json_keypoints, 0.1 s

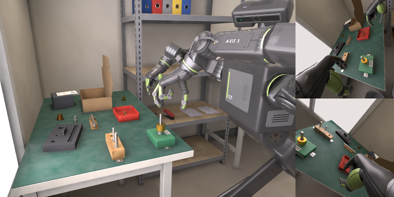R 386 -248 143, -1 1 -100, 98 19 0, 15, tips 15 26 124, 15 69 125, 6 43 74, -10 40 66, -22 39 59. L 391 90 191, 0 -1 -100, -82 57 -1, 60, tips 15 -9 124, 24 -85 125, 6 -84 125, -10 -41 66, -22 -39 59. Base. Camera 574 732 417, -15 -94 -29, -99 16 0
{"right": {"points": [386.3, -248.5, 262.8, 368.3, -251.1, 142.9, 403.1, -244.4, 142.8], "thumb": [15.0, 25.6, 124.2], "index": [15.0, 68.7, 125.4], "middle": [6.4, 43.3, 73.7], "ring": [-10.0, 39.8, 66.2], "little": [-21.7, 39.2, 59.4]}, "left": {"points": [390.7, 91.4, 311.3, 358.3, 113.1, 190.9, 424.2, 67.1, 191.7], "thumb": [15.1, -9.1, 124.4], "index": [24.2, -84.8, 125.4], "middle": [6.0, -84.2, 125.0], "ring": [-10.0, -40.5, 66.3], "little": [-21.6, -39.2, 59.4]}, "base": [0.0, 0.0, 0.000]}

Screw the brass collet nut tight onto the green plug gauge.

{"right": {"points": [386.5, -249.0, 262.7, 368.7, -251.4, 142.8, 403.2, -244.9, 142.6], "thumb": [14.9, 25.1, 124.1], "index": [14.8, 68.9, 125.4], "middle": [6.3, 43.7, 73.2], "ring": [-10.0, 39.8, 66.1], "little": [-21.5, 39.2, 59.4]}, "left": {"points": [390.5, 101.3, 314.5, 357.5, 123.3, 194.4, 423.5, 77.7, 194.7], "thumb": [15.5, -8.6, 124.5], "middle": [6.4, -83.9, 125.1], "little": [-21.3, -39.3, 59.4]}}
